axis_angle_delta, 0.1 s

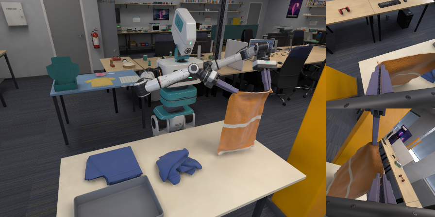R 564 71 1244, 61 70 -37, 74 -32 60, 6. L 594 284 1238, 57 -19 -80, -21 -97 8, 4. Base. Camera 1302 -677 1635, -82 35 -46, 39 92 1

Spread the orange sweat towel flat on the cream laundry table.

right position: 1.6 -1.4 2.0; rotation: 0.40 0.58 -0.71 7.1; gripper: 0.7
left position: 1.0 -0.9 2.1; rotation: -0.23 -0.95 -0.23 4.4; gripper: 0.0
